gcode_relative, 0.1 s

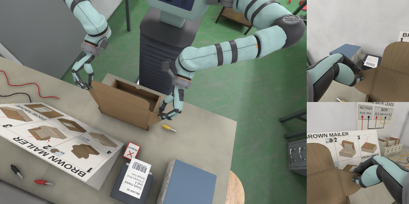R 625 -139 1036, 49 51 -71, 71 -70 0, 0, tips 10 36 103, 20 43 105, 5 48 106. L 623 137 1037, 50 -50 -70, -70 -71 0, 0, tips 9 -36 103, 16 -44 104, 6 -46 106. Base. Camera 832 139 1552, -43 -7 -90, -36 93 10

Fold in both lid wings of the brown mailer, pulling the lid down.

T1 G91 G1 X-5.4 Y3.2 Z-0.8 A0.2 B-0.3 C-3.7 S0.0
T1 M100 (thumb) 0.7 -0.9 1.2
T1 M100 (index) 0.2 -1.9 -0.7
T2 G91 G1 X-5.0 Y-3.9 Z-1.1 A-0.1 B-0.3 C3.6 S0.0
T2 M100 (thumb) 0.6 1.0 0.5
T2 M100 (index) 0.2 1.6 -0.6
T2 M100 (middle) 0.2 0.7 -0.9
